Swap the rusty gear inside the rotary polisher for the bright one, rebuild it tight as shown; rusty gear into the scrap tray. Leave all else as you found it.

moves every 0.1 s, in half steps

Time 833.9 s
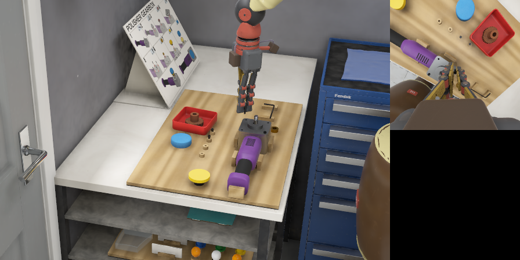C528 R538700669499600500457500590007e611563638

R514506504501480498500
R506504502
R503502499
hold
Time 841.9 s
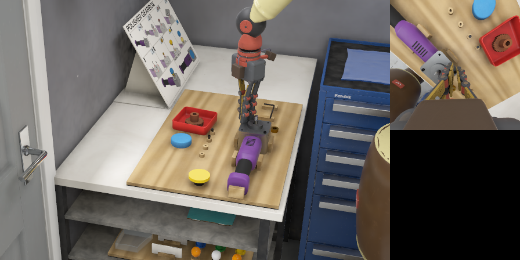C528 R539708669500600500438500579007e608566640

hold
R501496503500524500500
R500496504502568501500
R498496506502604501500
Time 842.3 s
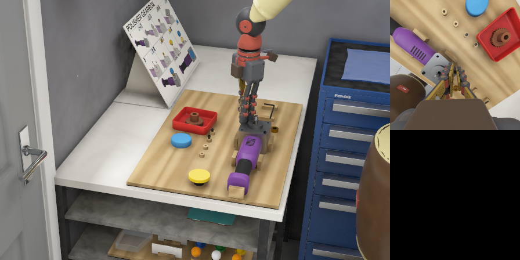C528 R539708669500600500455500589007e608566640

R500496507500618500500
R502496508499620502500
R503496507500620500500
R505496508502620501500
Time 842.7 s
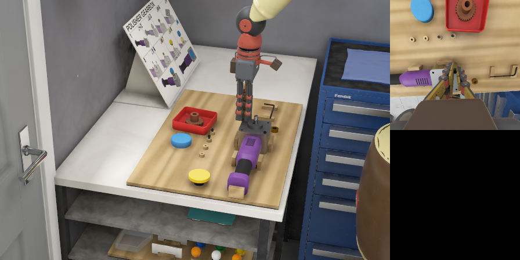C528 R539708671500600499536500593007e608566641

R506496506502620501500
R507496504500620500500
R507496504500620500500
R508496503500620500500
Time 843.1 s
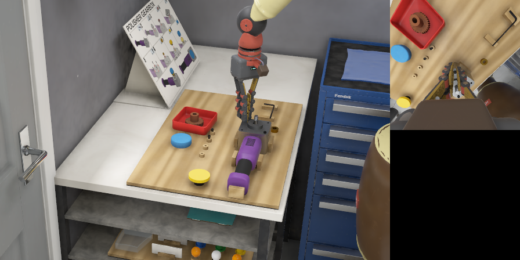C528 R540708672500600500593500536007e608566641

R509496501502620501500
R507496500500620500500
R508496498500620500500
R507496497500620500500
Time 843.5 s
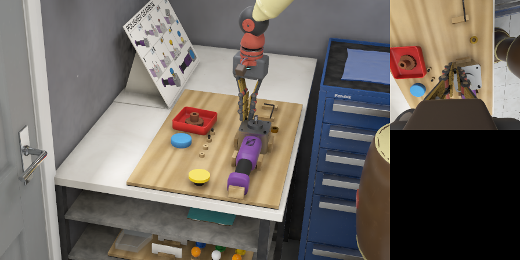C528 R541708671500600500589500454007e609566641

R508496495500620500500
R505496496500594500500
R504496498500550500500
hold
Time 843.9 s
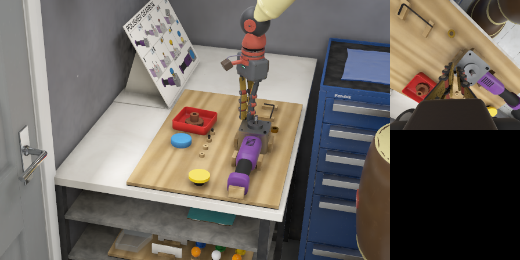C528 R542708671500600500545500411007e610565640

hold
hold
R502496501500500500510
R502496501500500500508
hold
